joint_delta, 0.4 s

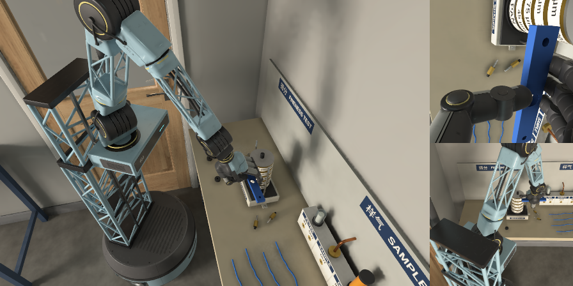R joints 28 19 20 133 28 15 -68, 593 -32 230, 30 18 -94, 80 49 35, 19, tips 0 22 149, 30 65 179, 0 65 179, -30 64 180. Torso joints 569. Base. Camera 689 -664 1093, -21 67 -71, 96 28 -2

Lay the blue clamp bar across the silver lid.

R418449525486374526751485t500507493i500491500m500489501r500488501 B500500500
